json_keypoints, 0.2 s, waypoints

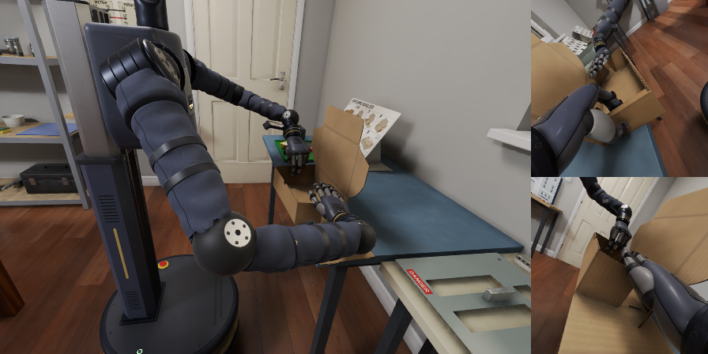R 492 -153 754, -3 61 -79, 17 79 59, 29, tips 52 105 74, 27 143 97, 4 154 102, -18 145 97, -39 121 88. L 474 83 794, 1 -18 -98, -7 98 -18, 14, tips 15 -35 124, 23 -64 125, 7 -63 125, -10 -41 62, -21 -40 57. Base. Camera 209 -732 1182, 17 88 -44, 98 -16 6
{"right": {"points": [495.4, -225.8, 849.0, 487.7, -172.2, 739.2, 495.8, -133.8, 768.2], "thumb": [52.4, 104.7, 74.1], "index": [26.8, 143.4, 96.9], "middle": [4.2, 153.5, 101.7], "ring": [-17.6, 145.3, 96.9], "little": [-38.7, 120.5, 88.5]}, "left": {"points": [472.7, 104.7, 912.2, 472.4, 99.3, 791.2, 474.9, 66.2, 797.3], "thumb": [15.2, -34.6, 123.5], "index": [23.4, -63.5, 124.7], "middle": [6.5, -63.2, 124.8], "ring": [-10.1, -40.7, 61.6], "little": [-21.5, -39.6, 56.8]}, "base": [0.0, 0.0, 0.000]}

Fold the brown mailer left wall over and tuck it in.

{"right": {"points": [496.3, -226.8, 845.9, 487.9, -173.1, 736.1, 496.3, -134.2, 765.6], "thumb": [51.4, 104.6, 74.1], "index": [26.1, 143.5, 96.9], "middle": [5.0, 152.7, 102.4], "ring": [-17.9, 144.8, 97.3], "little": [-39.9, 123.5, 84.4]}, "left": {"points": [473.9, 103.6, 907.3, 473.0, 92.8, 787.4, 474.5, 73.1, 790.8], "thumb": [17.2, -54.6, 115.5], "index": [21.4, -52.5, 121.7], "middle": [5.5, -51.2, 119.8], "ring": [-10.2, -41.3, 59.7], "little": [-21.0, -40.2, 55.0]}, "base": [-0.1, 0.0, 0.000]}
